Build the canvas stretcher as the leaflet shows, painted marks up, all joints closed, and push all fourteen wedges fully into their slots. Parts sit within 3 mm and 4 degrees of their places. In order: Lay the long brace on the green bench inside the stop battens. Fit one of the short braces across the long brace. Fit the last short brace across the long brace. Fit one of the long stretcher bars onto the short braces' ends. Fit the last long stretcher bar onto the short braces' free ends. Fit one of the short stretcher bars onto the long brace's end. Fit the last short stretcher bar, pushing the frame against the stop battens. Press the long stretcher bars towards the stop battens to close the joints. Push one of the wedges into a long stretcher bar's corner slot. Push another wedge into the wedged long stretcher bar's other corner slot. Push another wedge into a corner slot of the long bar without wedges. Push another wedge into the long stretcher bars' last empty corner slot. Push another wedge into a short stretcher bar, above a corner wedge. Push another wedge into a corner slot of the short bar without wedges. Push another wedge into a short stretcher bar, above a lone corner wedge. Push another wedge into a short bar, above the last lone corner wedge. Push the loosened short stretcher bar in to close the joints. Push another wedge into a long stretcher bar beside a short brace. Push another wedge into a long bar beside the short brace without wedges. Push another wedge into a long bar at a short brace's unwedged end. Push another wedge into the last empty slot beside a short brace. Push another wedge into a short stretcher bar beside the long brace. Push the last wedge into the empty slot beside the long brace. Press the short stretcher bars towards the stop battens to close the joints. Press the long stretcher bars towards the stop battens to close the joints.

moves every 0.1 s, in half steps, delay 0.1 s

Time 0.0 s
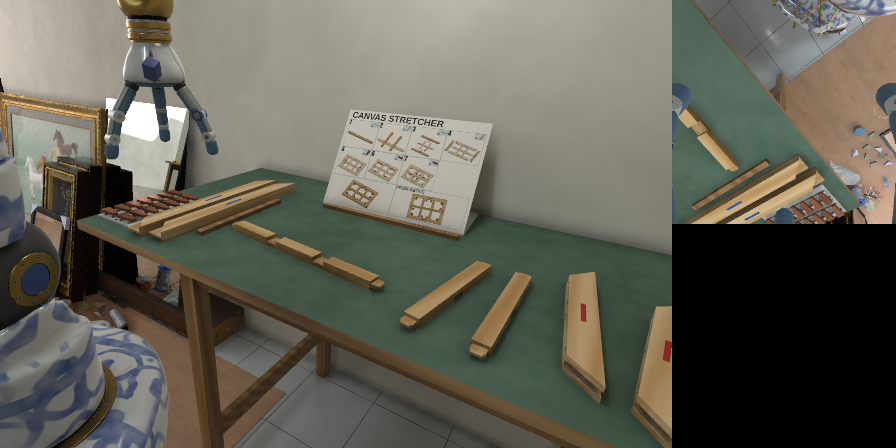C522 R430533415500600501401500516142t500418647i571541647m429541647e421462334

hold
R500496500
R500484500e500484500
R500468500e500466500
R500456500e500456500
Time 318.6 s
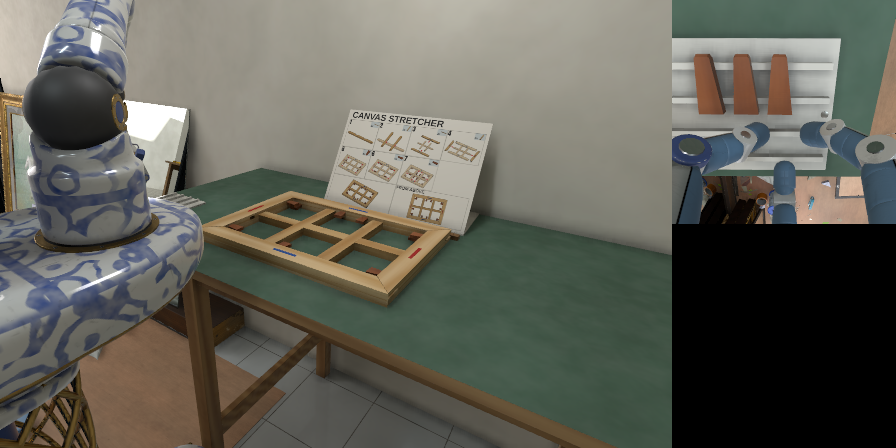C522 R366585499501600500411501454030t500479647i521512646m480512647e401467454

hold
hold
hold
Ri501500500
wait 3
R512512495497500501500
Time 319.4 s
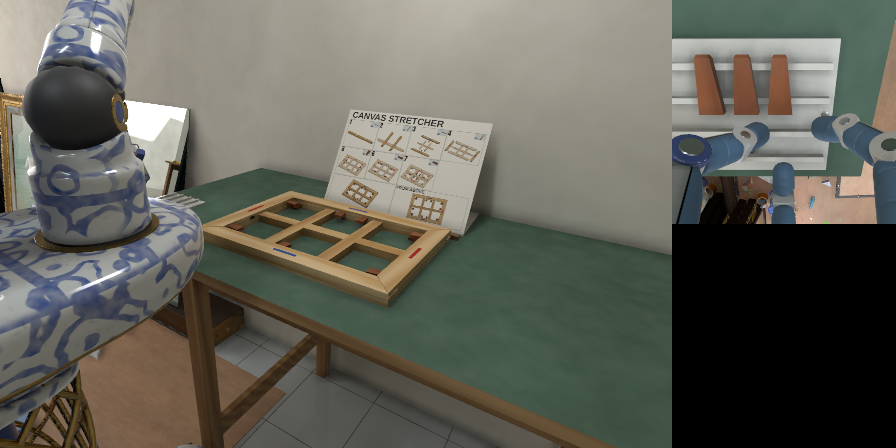C522 R366585499501600500411501454036t500479647i528516647m478512647e401467454

R526520487
R529528487
R522532490
R512530495
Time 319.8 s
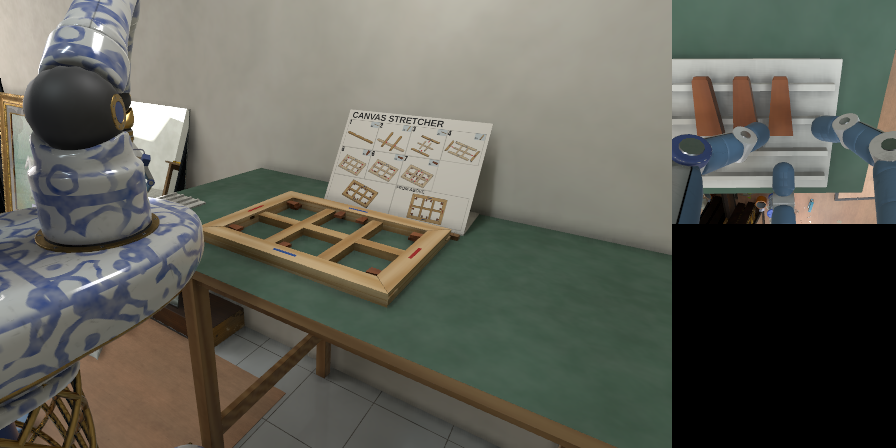C522 R371590497501600499411500454036t500479647i528516647m478512647e403467455

R503522499
R497516501
R497512501
hold
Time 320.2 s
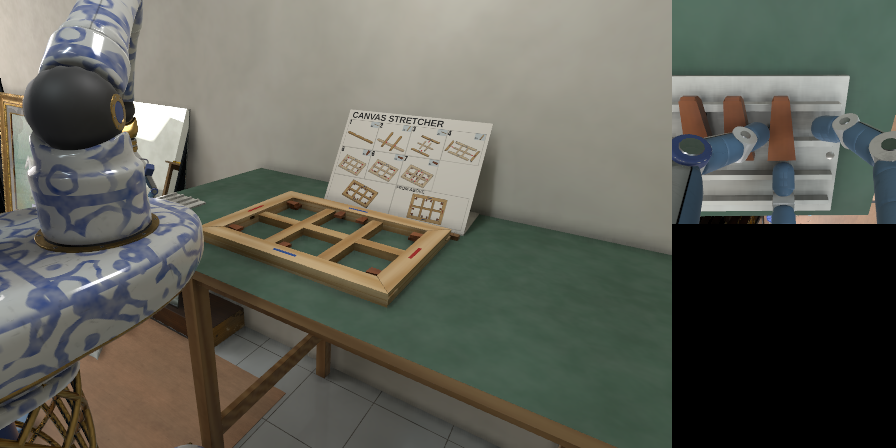C522 R371594496501600498411500454036t500479647i528516647m478512647e403469456

hold
R499502502
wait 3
Rt500504500i493496502m507496501
hold
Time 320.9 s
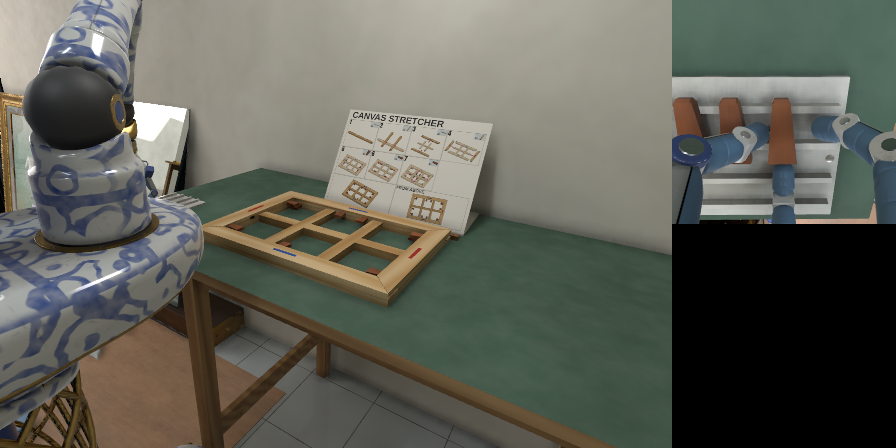C522 R371594496501600499411500454034t500480647i527516647m479511647e403469456

Ri491495501m507496501
Ri490494498m509495499
Ri492495498
Ri493496498m506497498
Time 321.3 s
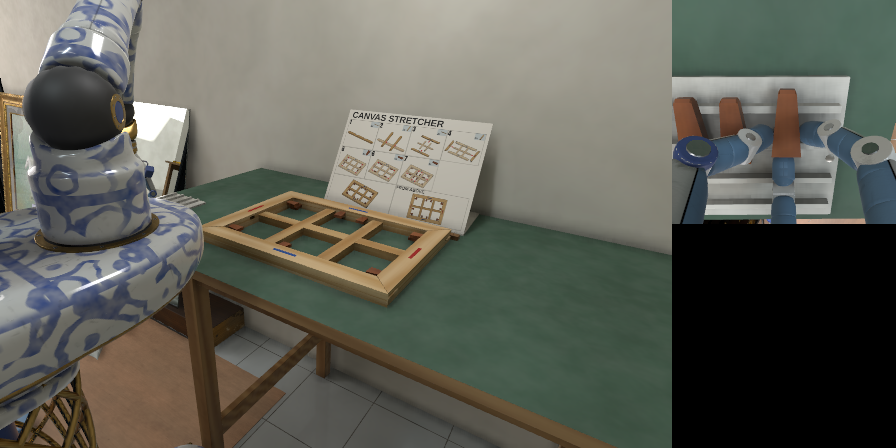C522 R371594496501600499411500454018t500482647i517510648m488506648e403469456

Rt500502499i490494497m508496497
Rt500503498i488493496m510496496
Rt500505497i487492494m512496495
Rt500508496i487491493m512496495
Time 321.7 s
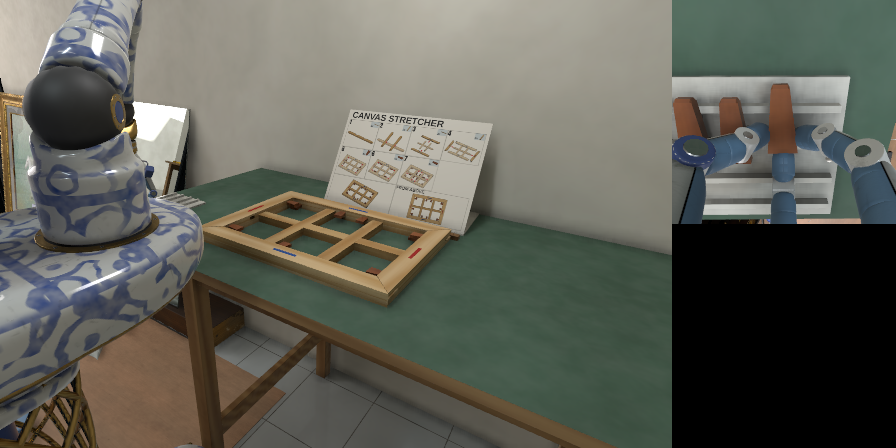C522 R371594496501600499411500454015t500480647i514509648m491505647e403469456

Rt500511495i488491492m512496494
Rt500513495i488490493
R502496501t500502500i500499500m500501500
R507468500t500501500
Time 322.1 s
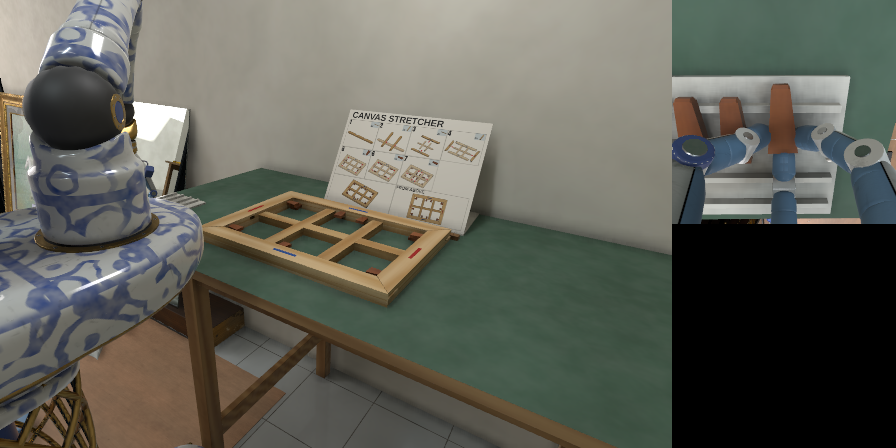C522 R371594496501600499411500454015t500481647i514509648m491505647e403469456

R516442496500504500500m500499500
R551450484500518500500
R589472471498530499500i497498498
R613490462497538501500
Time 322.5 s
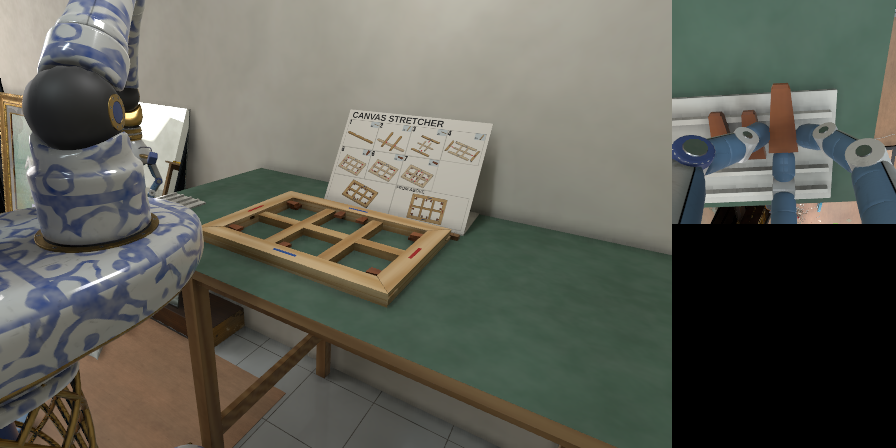C522 R382584492501600499406501465017t500480648i515510648m490506648e410460449

R625498458499542502500
R628502457500544500500
R629502455498544499500
R628502457497544501500
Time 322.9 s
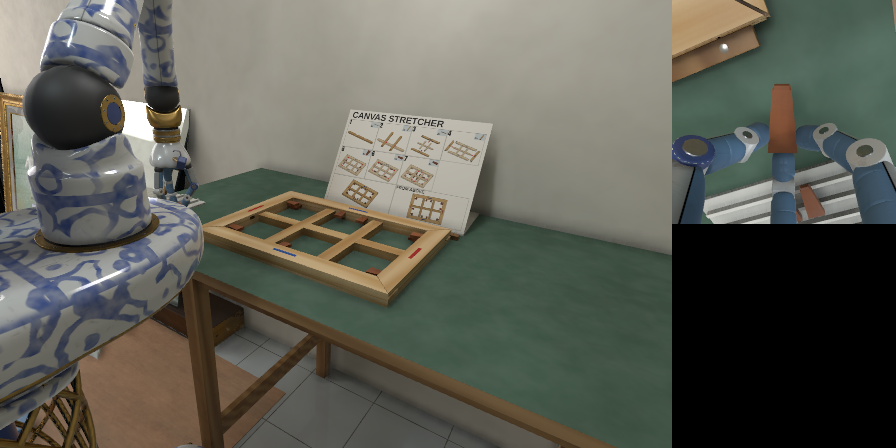C522 R406584484500600499400500492017t500480648i515510648m490505648e419454443

R630502456497544501500
R630500456498542499500
R628500457500542500500
R628502457500544500500
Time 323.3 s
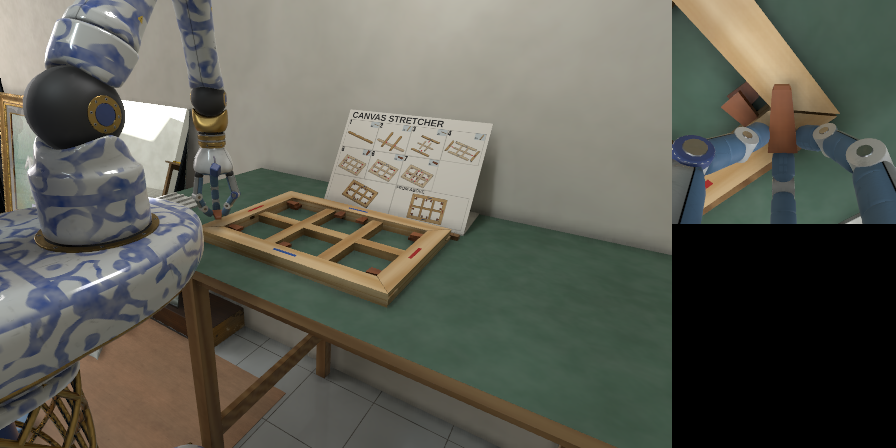C522 R435584474499600499403499525017t500480648i515510648m490505648e433451436

R629502458498544499500
R628500457498544499500
R625500458501542498500e550506471
R619502459501540498500
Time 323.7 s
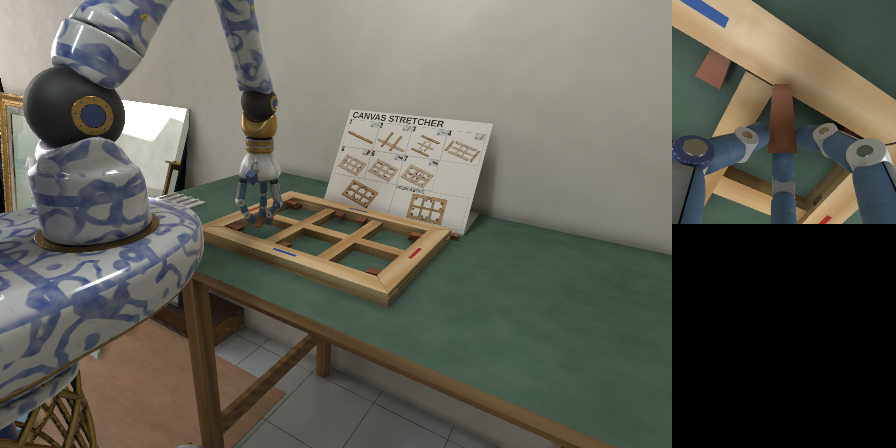C522 R466584463498600500419498558017t500480648i515510648m490505648e449451427

R607502464498536499500
R594504470498532499500
R580512475501526498500
R554532483501518498500
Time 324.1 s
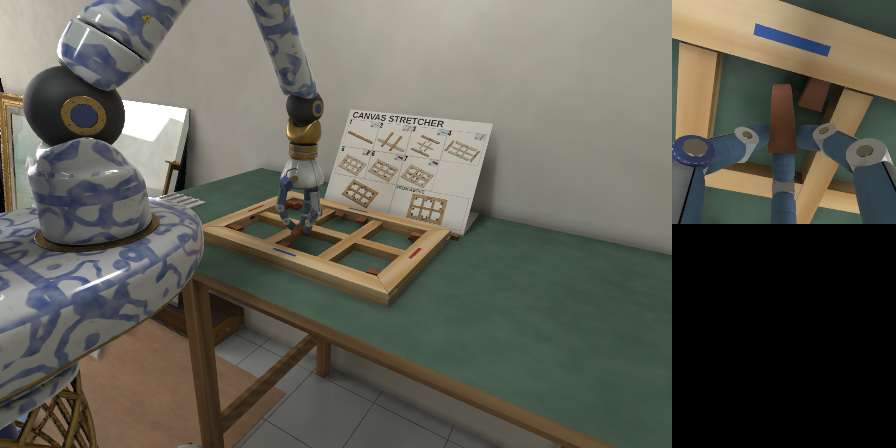C522 R485585457498600500433498575017t500480648i515510648m490505648e456454423

R530548492499510497500
R512536500
hold
R499500502500500500500
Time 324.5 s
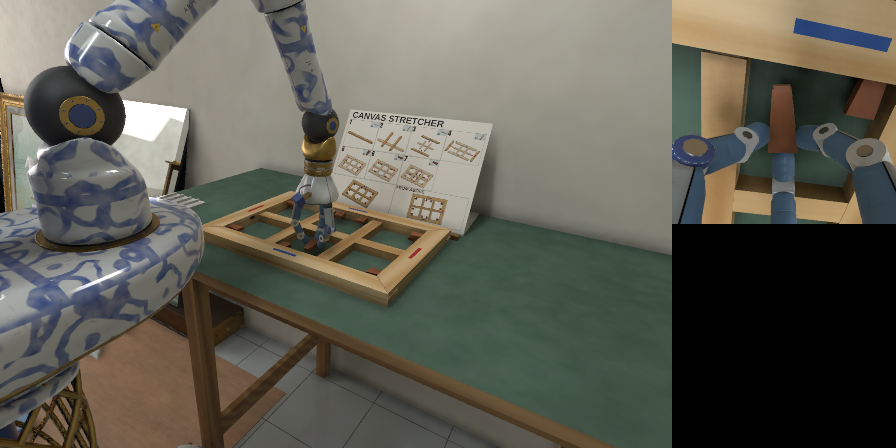C522 R492592455498600501439499579017t500480648i515510648m490505648e463459425

R499500502
hold
R499502502
R498508496499502495500
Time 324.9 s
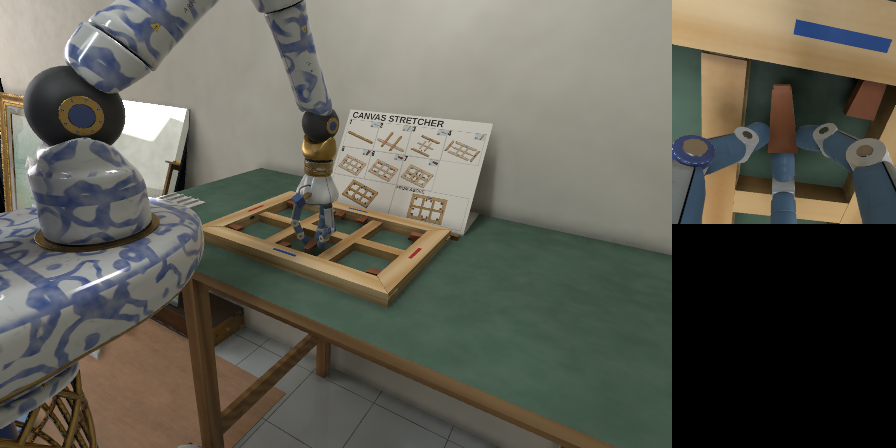C522 R492592455498600501439498579017t500480648i515510648m490505648e463459424

R496514491499502490500
R494510490
R494506490
R496502491
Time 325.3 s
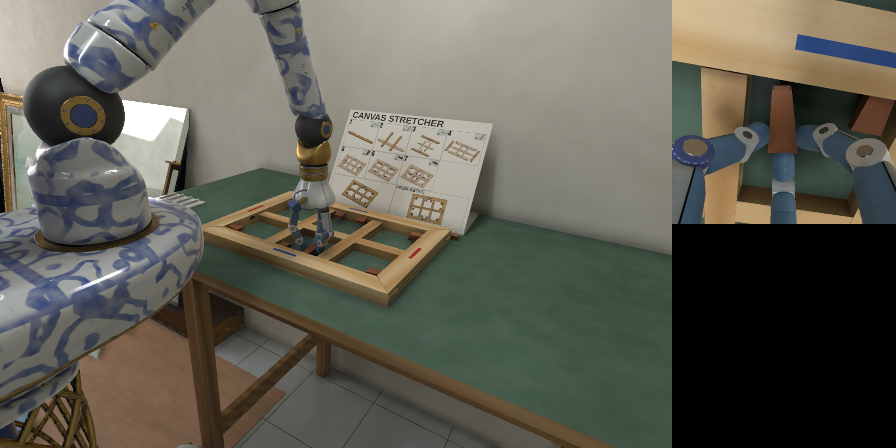C522 R491594452502600500439501579017t500480648i515510648m490505648e462459426

R495500492
R495500492
R495500492497500501500
R495500492
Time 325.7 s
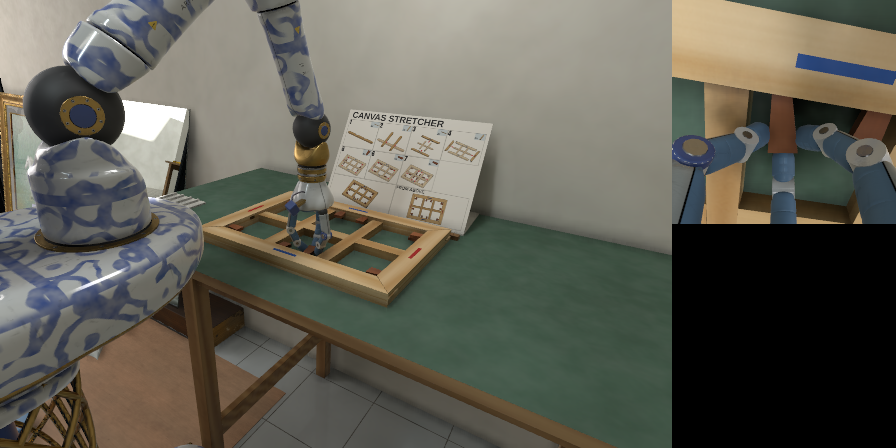C522 R490594450502600500439502579017t500480648i515510648m490505648e461459425

R495500492
hold
R498502499
hold
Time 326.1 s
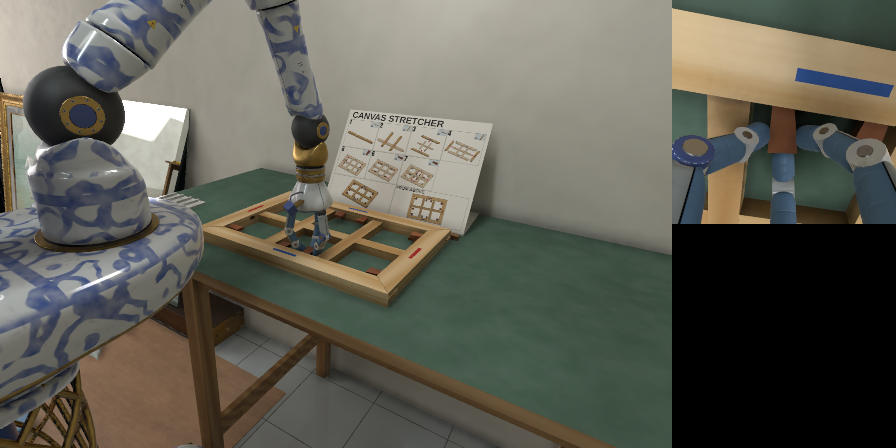C522 R489594448502600499439502579017t500480648i514510648m490505648e461458425

hold
Rt500498500i501501500m499501500
hold
hold
Ri501500500m499501500
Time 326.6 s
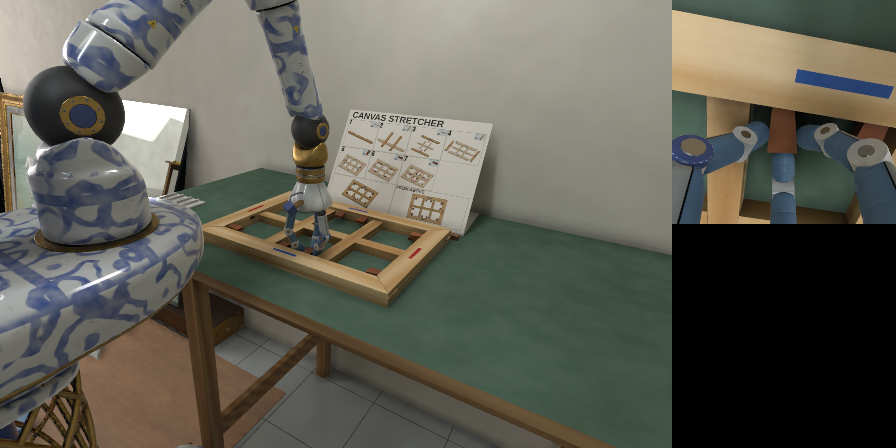C522 R489594448502600499439502579020t500478648i515511648m489506648e461458425

hold
Ri501501500m499500500
Ri501501500m499500500
Ri502501500
Rm499501500
Rm499501500
Rm499501500
Rm499501500
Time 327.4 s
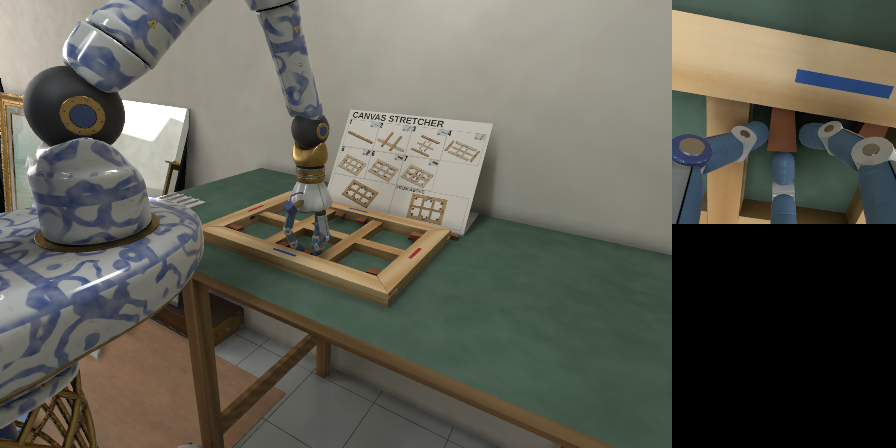C522 R489594448502600499439502579023t500478648i518512648m487507648e461458425

R501498503m495503500
R501486503
R501476505500498500500
R498480527501492503500m497501500
R496492546500486504500t500501499i501500499m498501499
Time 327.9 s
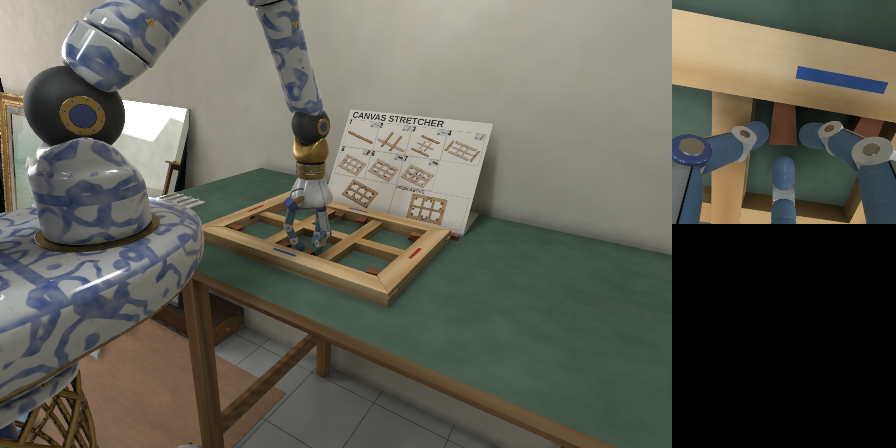C522 R490591448502600499439502579026t500478648i518512648m483510648e460456423

R492506542501484503500
R487514525500484500500i502500499m499501499
R491518511
R496520502500498500500
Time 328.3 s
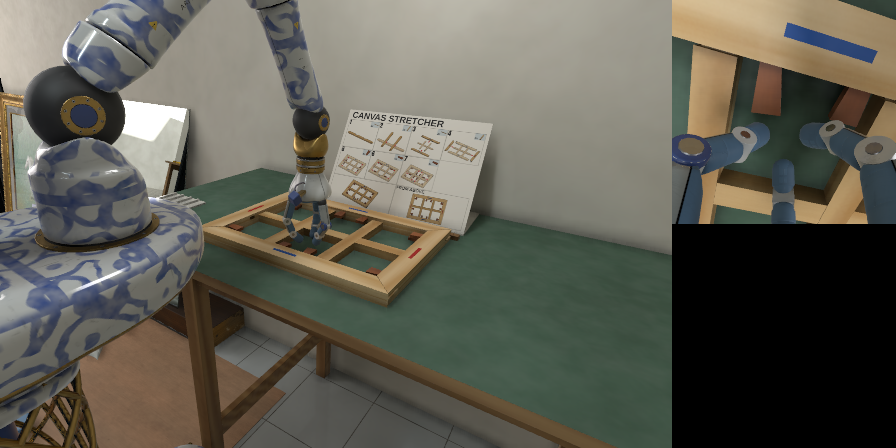C522 R488591456500600500430501572027t500479647i519512647m481510647e460458426

R499514497
R497506494
R497502494
R500500496
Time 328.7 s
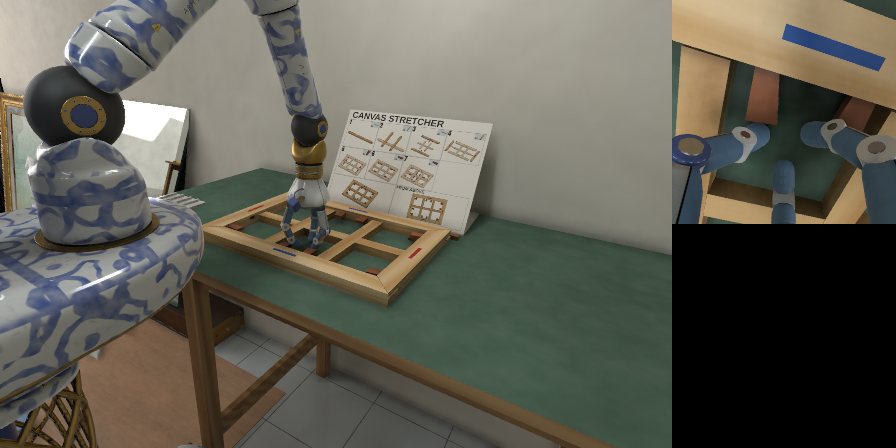C522 R487594455500600500430500571028t500479647i520512646m480511647e462460427

R501498494
R501498494
R499500495
R498500496
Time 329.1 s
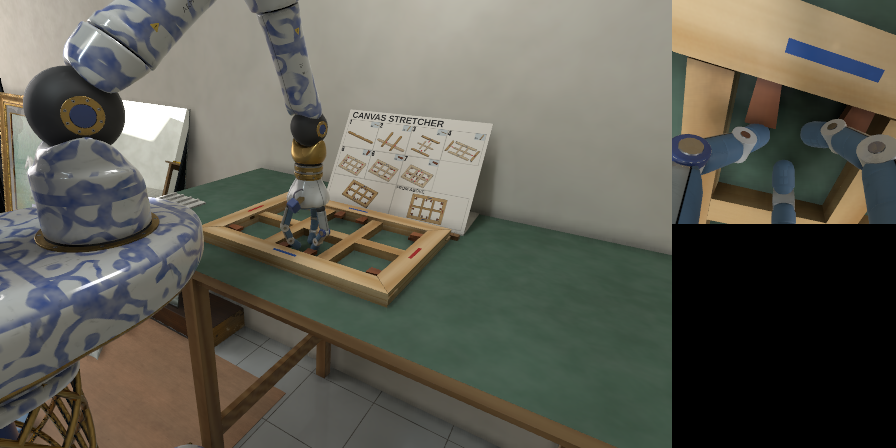C522 R488594453500600500430500571028t500479647i520512646m480511647e462459425

R497500498
R497500498
R497500498
hold
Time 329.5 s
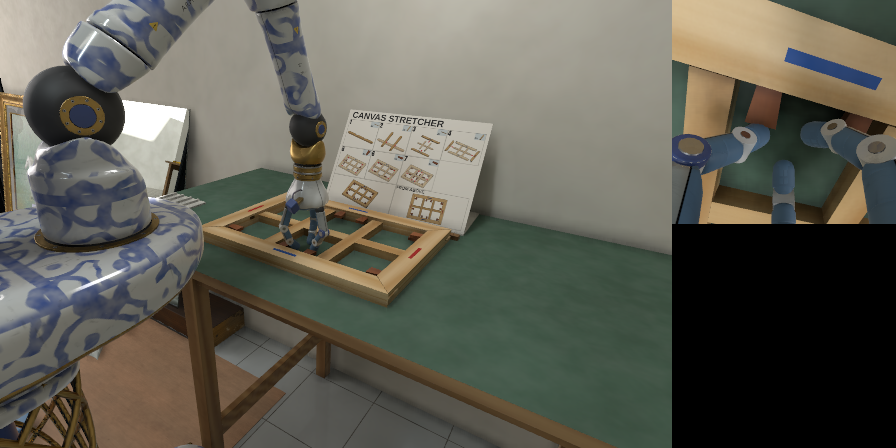C522 R487594452500600500430500571028t500479647i520512646m480511647e461458425

R500498504
R501492510
R503480515
R503472518
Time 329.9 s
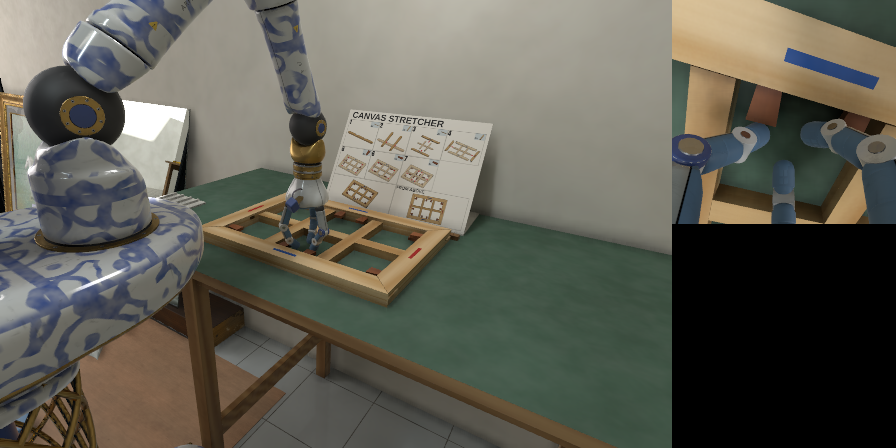C522 R487593453500600500430500571028t500479647i520512646m480511647e461458425

R502480513
R500492507
hold
hold
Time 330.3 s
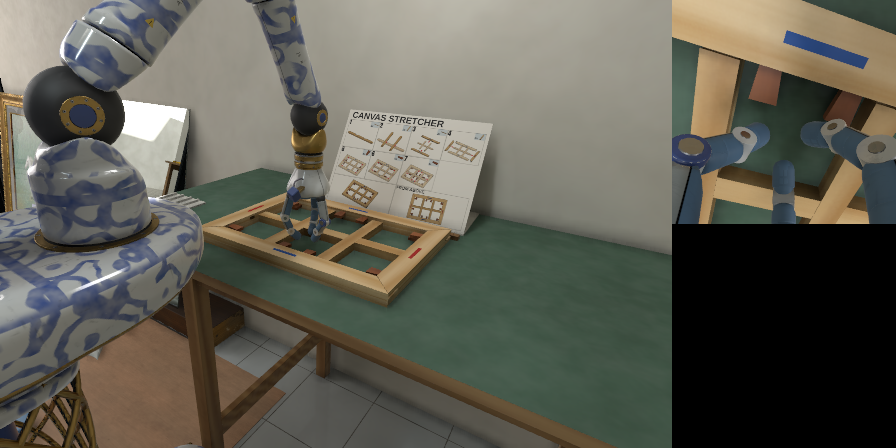C522 R488589455500600500430500571028t500479647i520512646m480511647e459456424

R474484517500506500500
R447468534500512500500
R417476553500518500500
R396492566500524500500
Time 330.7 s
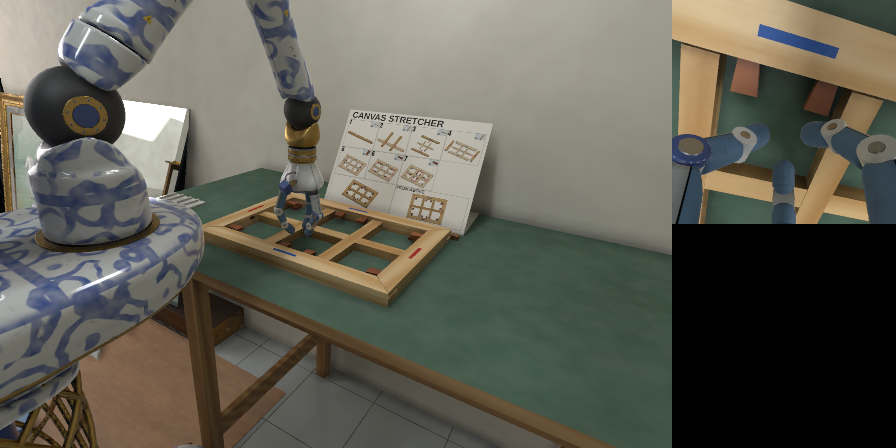C522 R480584459501600500434500575028t500479647i520512646m480511647e451452426

R383500572498528499500
R379502575500528500500e421500551
R380502573500528500500
R382500574500528500500
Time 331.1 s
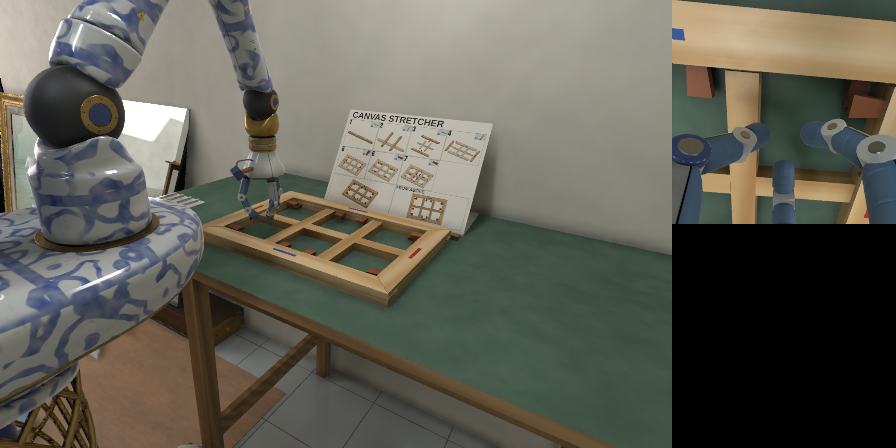C522 R458584472501600500448501586028t500479647i520512646m480511647e439452435

R382500574500528500500
R382502574500528500500
R382502574501528498500
R382500574503528499500
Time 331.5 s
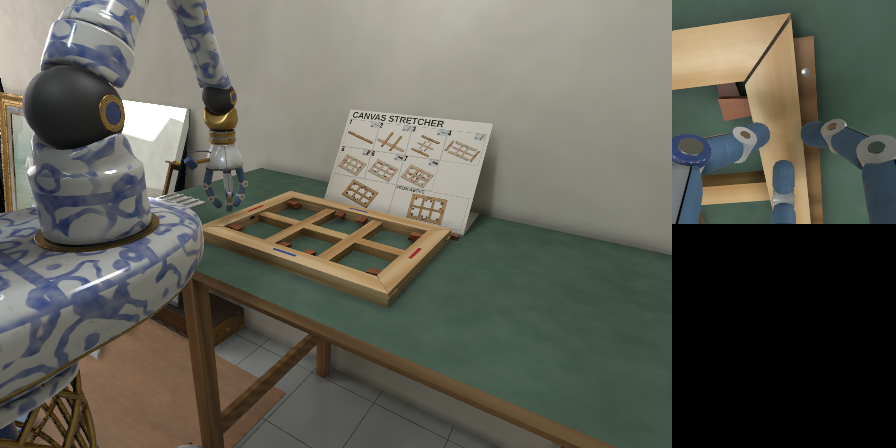C522 R429584489501600499470501595028t500479647i520512646m480511647e417456445

R382500574502528501500
R384502571500528500500
R394502565500524500500
R405502558502522501500
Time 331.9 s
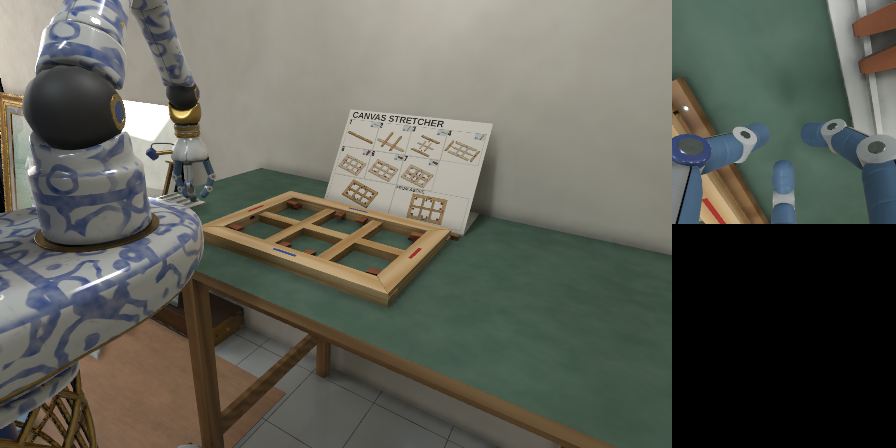C522 R404584504501600499491501600028t500479647i520512646m480511647e402463451

R421506551503518499500
R433510542503516499500
R461508526
R487504511
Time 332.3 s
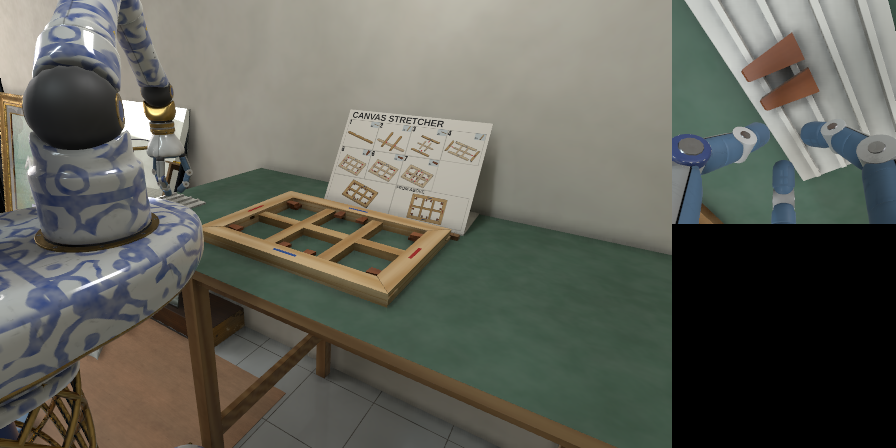C522 R387585514502600499504501600028t500479647i520512646m480511647e394469454

hold
R501502503500500500500
hold
Ri502500500m492505500
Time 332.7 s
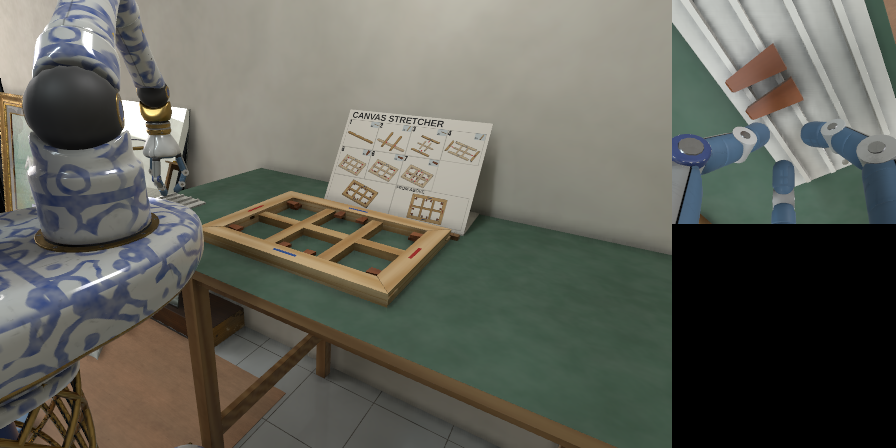C522 R387585514501600499504500600028t500479647i520512646m480511647e394469454

hold
hold
hold
hold
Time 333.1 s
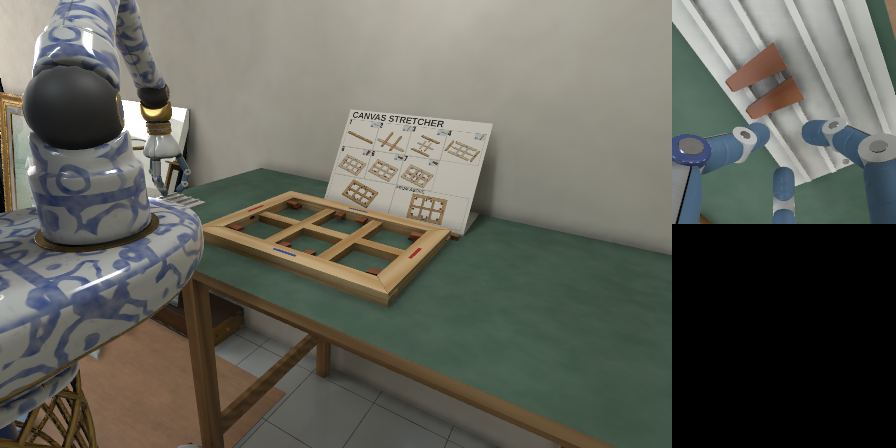C522 R387585514501600500504500600035t500479647i522512646m473516647e394469454

hold
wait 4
R486512496
R474522489
R472530488
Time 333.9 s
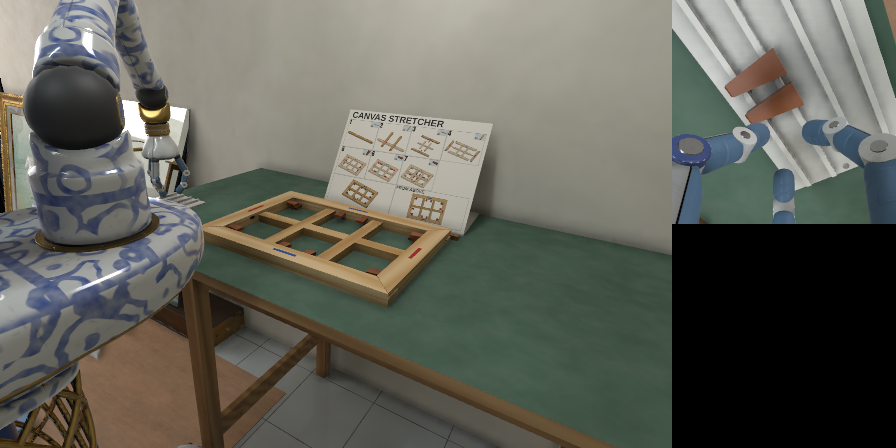C522 R384587513501600500504500600036t500479647i522512646m472516647e392470454

R477534491
R488532497
R495524501
R501516503
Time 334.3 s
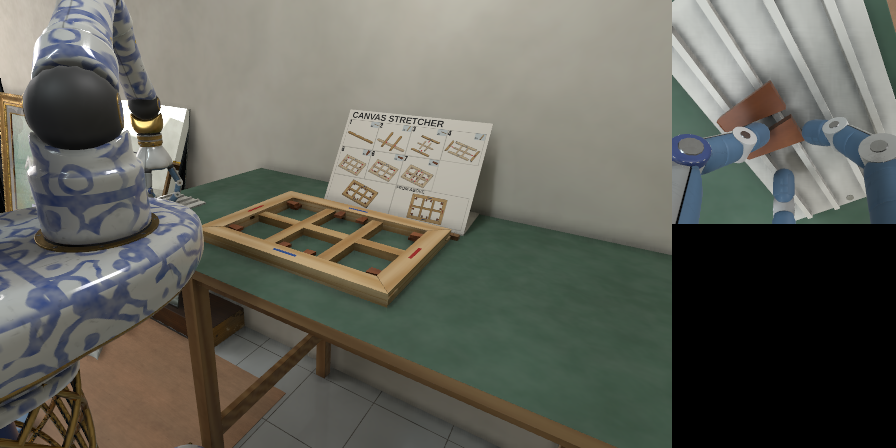C522 R381593511502600499504500600036t500479647i522512646m472516647e390473456

R502512504
hold
hold
hold
Rt500504500i493496501m508496501
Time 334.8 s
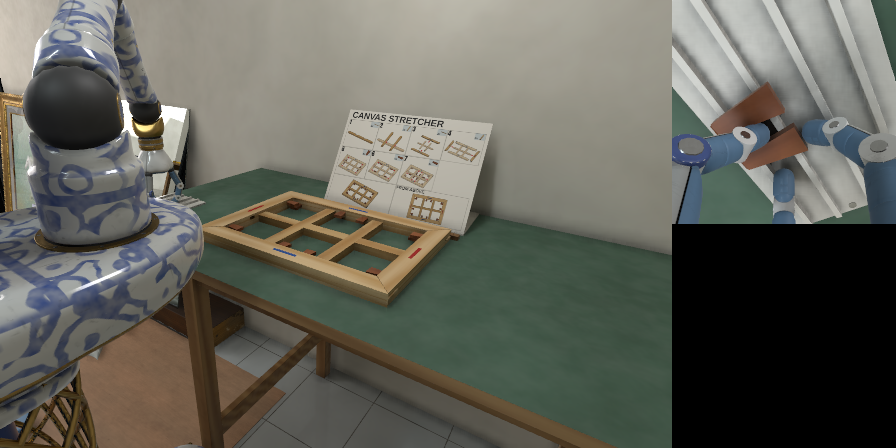C522 R382595511501600500504500600036t500479647i522512646m472516647e390474456

hold
Ri493496501m509495501
Ri491495499m509494499
hold
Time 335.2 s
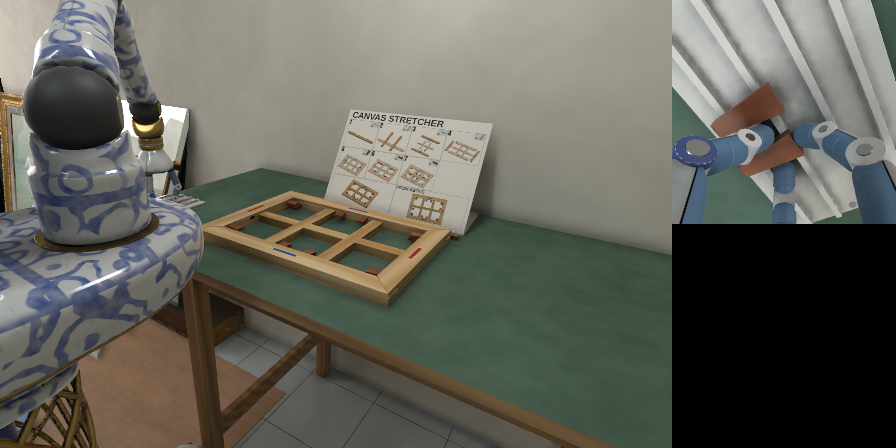C522 R382595511501600500504500600020t500482647i514508648m482511648e390474456

Ri492496498m507495498
Ri490495497m510494496
Rt500503499i487495495m514493494
Rt500505498i486495494m515493493
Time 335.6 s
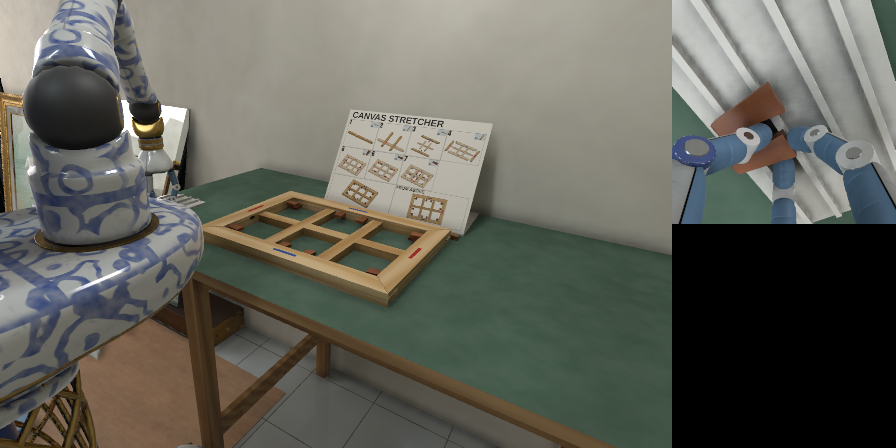C522 R382595512501600500504500600016t500480647i510505648m485509648e390474456

Rt500508497i486495492m515492492
Rt500510496
hold
R501498503t500502499i500501500m501499499
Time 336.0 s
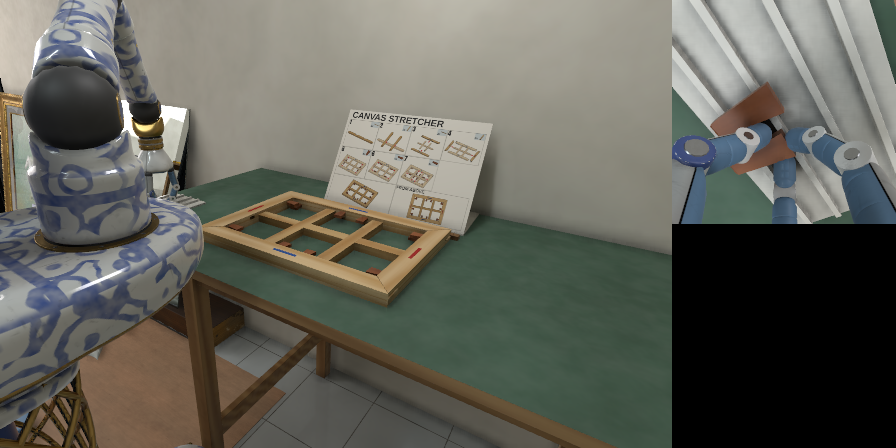C522 R382595512501600500504500600015t500481647i509505647m486509647e390474456

R504470500497496501500t500501500m500499500e501480487
R514444496497484501500i499500500
R539450486499456502500i498499499m502498499
R569470478499426502500m503498498
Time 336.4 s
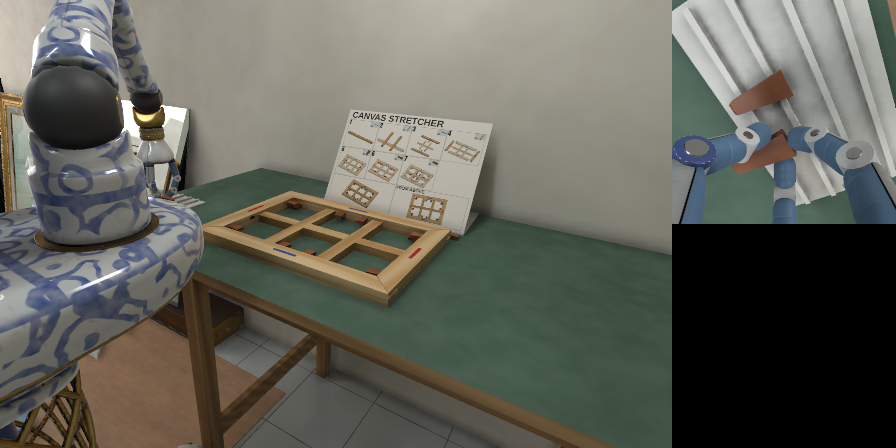C522 R384587510501600499494501600018t500480648i511506648m484510648e391470454

R585488471497410501500
R588498469498404499500
R587502468498406499500
R588502469496404500500
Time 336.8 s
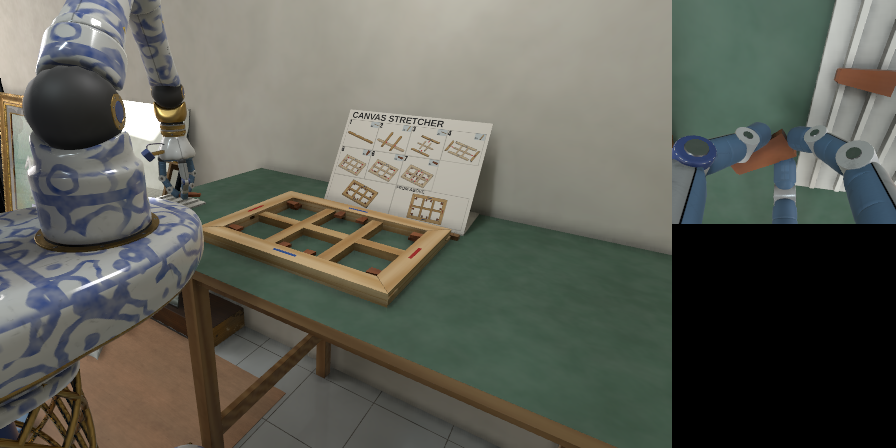C522 R405584503502600500427501569017t500480648i511506648m485510647e410460450

R590502470496404500500
R588502469497404501500
R588502469497404501500
R588502469497404501500
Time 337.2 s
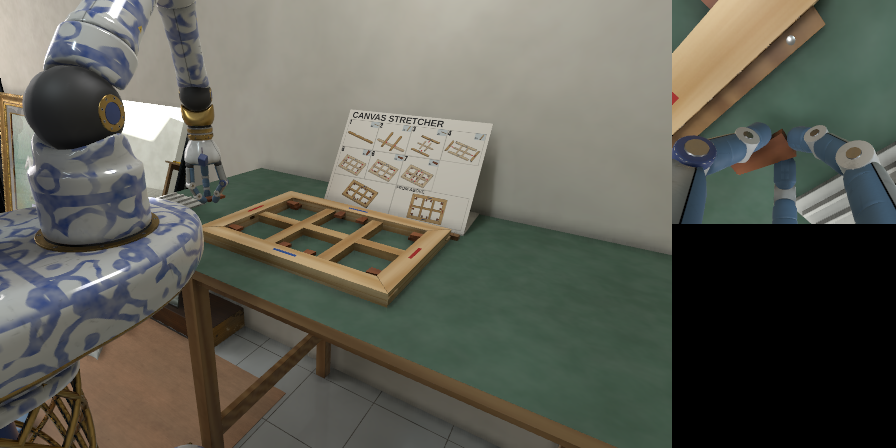C522 R424584496502600501400502504017t500480648i511506648m485510647e428458446

R588502469498406499500
R588502469498404499500
R587500468498404499500
R588502469497406501500
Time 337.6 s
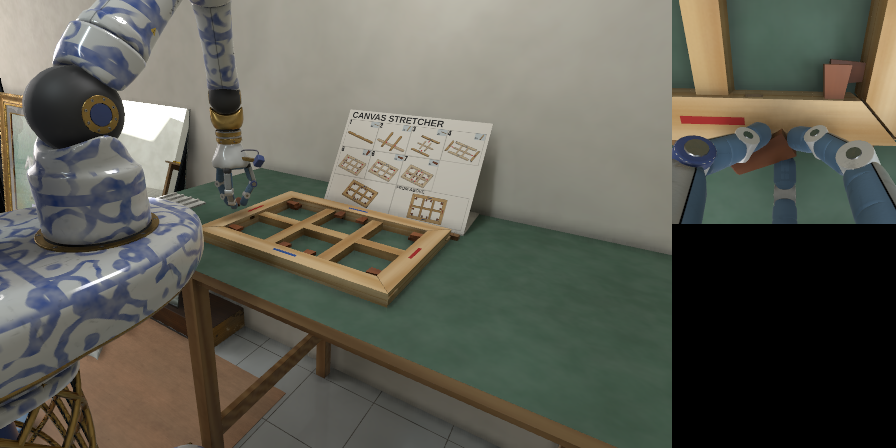C522 R441584490502600501417503444017t500480648i511506648m485510647e440457441

R584506468497410501500
R575514472500418500500
R552532482500442500500
R528546491500468500500
